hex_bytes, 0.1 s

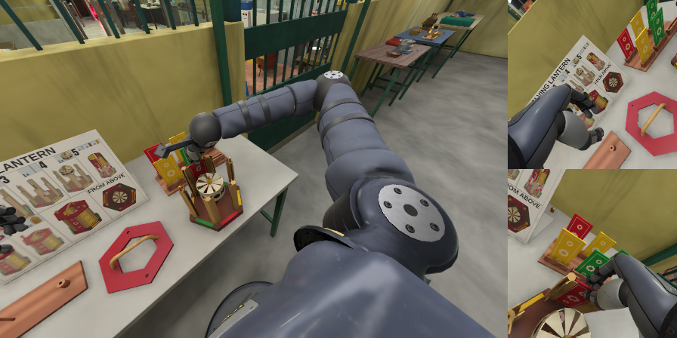R -194 420 395, -5 100 1, -63 -4 78, 0, tips 15 40 125, 24 54 126, 6 55 126, -10 43 56, -22 42 51. L -463 324 113, 1 100 0, 37 0 -93, 24, tips 15 -27 124, 23 -66 126, 6 -66 125, -10 -40 66, -22 -39 59. Base. Camera 596, 0 75 66, 100 0 0

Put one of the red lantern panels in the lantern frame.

800800800800800800FFF7F67CC80D80382780D80881A80E800800800800800800800800800800800800BEE800800800800800800800800800800800800800800800800800800
